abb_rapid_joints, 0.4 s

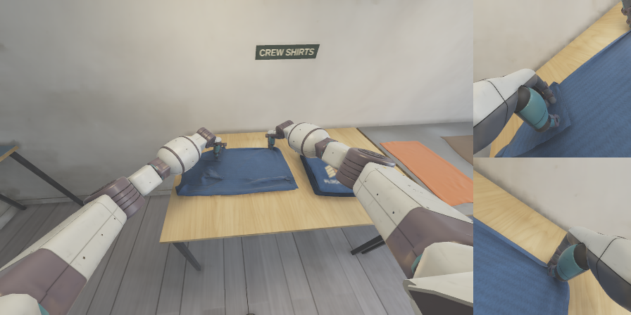R joints 70 30 -75 46 57 -39 24, 926 -315 21, 0 1 -100, 100 0 0, 0, tips 19 48 154, 25 63 155, 5 62 154. L joints 62 18 -63 62 34 -52 34, 873 51 32, 1 0 -100, -98 18 -1, 30, tips 21 -33 153, 30 -83 155, 6 -83 155. Torso joints 562. Base. Head -5 45. Camera 117 -7 745, 70 -6 -71, -9 -100 0
T_ROB_R: MoveAbsJ [70.3,29.5,-74.8,45.7,57.2,-38.5,24.5], vmax, fine, tool0;
T_ROB_R: g_MoveTo 0.0;
T_ROB_R: Set_thumb [18.9,47.7,153.6];
T_ROB_R: Set_index [25.2,63.3,154.7];
T_ROB_R: Set_middle [5.3,61.9,153.9];
T_ROB_L: MoveAbsJ [62.2,18.4,-63.0,61.7,34.1,-52.2,33.7], vmax, fine, tool0;
T_ROB_L: g_MoveTo 30.0;
T_ROB_L: Set_thumb [21.4,-32.8,153.0];
T_ROB_L: Set_index [29.8,-83.2,154.7];
T_ROB_L: Set_middle [5.8,-83.3,154.9];
Set_torso [561.7];
Set_base [0.0,0.0,0.0];
Set_head [-5.1,45.0];

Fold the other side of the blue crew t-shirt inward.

T_ROB_R: MoveAbsJ [70.2,29.4,-74.8,45.4,57.2,-38.3,24.4], vmax, fine, tool0;
T_ROB_R: Set_thumb [24.1,76.4,142.7];
T_ROB_R: Set_index [28.4,43.3,146.7];
T_ROB_R: Set_middle [6.2,54.0,149.9];
T_ROB_L: MoveAbsJ [62.1,18.2,-63.0,61.4,33.9,-51.9,33.7], vmax, fine, tool0;
T_ROB_L: Set_thumb [21.5,-32.7,152.9];
T_ROB_L: Set_index [29.8,-82.5,154.4];
T_ROB_L: Set_middle [5.8,-83.5,154.5];
